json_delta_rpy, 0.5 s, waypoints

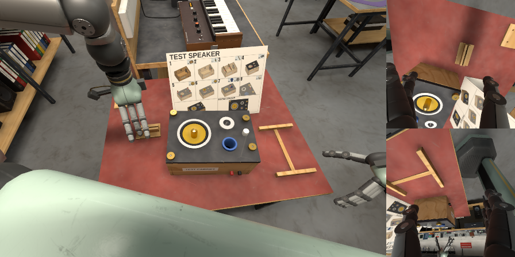R 363 -370 964, -6 57 -82, -99 -11 -1, 126, tips 0 -75 145, 23 74 147, 0 74 147, -23 74 147. L 409 273 1027, 0 0 -100, 88 47 0, 126, tips 0 76 145, 23 -102 130, 0 -74 147, -23 -98 133. Base. Camera 121 15 1472, 52 12 -85, 23 -97 0

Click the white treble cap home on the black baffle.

{"right": {"position": {"x": -0.2, "y": 0.6, "z": 0.2}, "thumb": {"thumb_x": 0.0, "thumb_y": 0.2, "thumb_z": 0.1}, "index": {"index_x": 0.0, "index_y": -0.7, "index_z": 0.2}, "middle": {"middle_x": 0.0, "middle_y": -0.2, "middle_z": 0.2}, "ring": {"ring_x": 0.0, "ring_y": -0.7, "ring_z": 0.2}}, "left": {"position": {"x": -9.3, "y": 89.6, "z": -13.9}, "rotation": {"roll": 0.2, "pitch": 0.2, "yaw": -7.2}, "thumb": {"thumb_x": 0.0, "thumb_y": -0.2, "thumb_z": 0.1}, "index": {"index_x": 0.0, "index_y": -1.2, "index_z": -1.4}, "middle": {"middle_x": 0.0, "middle_y": 0.1, "middle_z": 0.1}, "ring": {"ring_x": 0.0, "ring_y": -4.2, "ring_z": -4.2}}}
